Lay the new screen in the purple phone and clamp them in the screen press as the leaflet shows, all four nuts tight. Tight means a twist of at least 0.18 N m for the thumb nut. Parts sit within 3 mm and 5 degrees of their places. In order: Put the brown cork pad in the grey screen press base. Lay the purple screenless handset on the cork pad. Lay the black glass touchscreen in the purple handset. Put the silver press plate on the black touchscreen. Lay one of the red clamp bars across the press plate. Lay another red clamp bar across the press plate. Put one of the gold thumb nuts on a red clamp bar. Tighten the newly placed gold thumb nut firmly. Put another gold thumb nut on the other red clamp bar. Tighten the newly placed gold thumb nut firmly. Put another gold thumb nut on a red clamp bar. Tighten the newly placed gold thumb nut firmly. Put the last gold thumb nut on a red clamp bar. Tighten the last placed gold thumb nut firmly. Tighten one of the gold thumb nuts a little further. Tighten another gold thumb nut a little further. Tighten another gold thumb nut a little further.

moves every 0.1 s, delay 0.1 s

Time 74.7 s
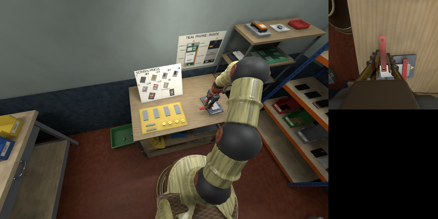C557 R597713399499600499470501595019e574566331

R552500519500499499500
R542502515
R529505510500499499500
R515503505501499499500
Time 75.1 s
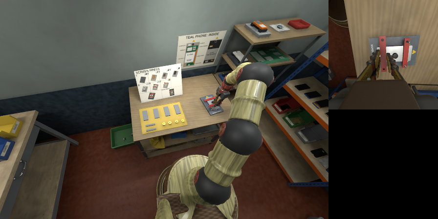C557 R616714406499600499469501595019e584574334

hold
hold
R498498498
hold
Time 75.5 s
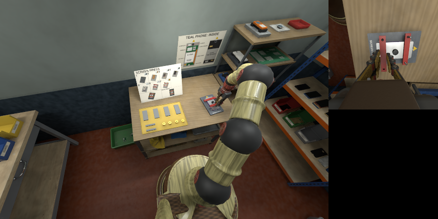C557 R618715407500600499468501595019e586576335

hold
hold
R498498500
hold
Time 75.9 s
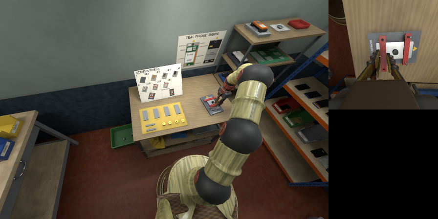C557 R618715407500600499468501595019e586576335

hold
hold
R499502498
R499505498
R499508498
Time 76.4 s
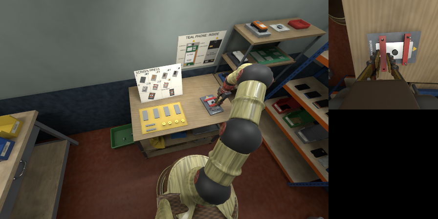C557 R618715407500600499468501595019e586577335

R499506499
R499506499
R499506499
R499507498
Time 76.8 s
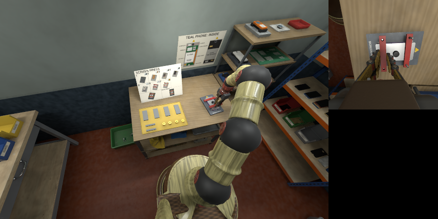C557 R618719407500600499468501595019e587579336

R499507498
R499506499
R499505499
R499503499
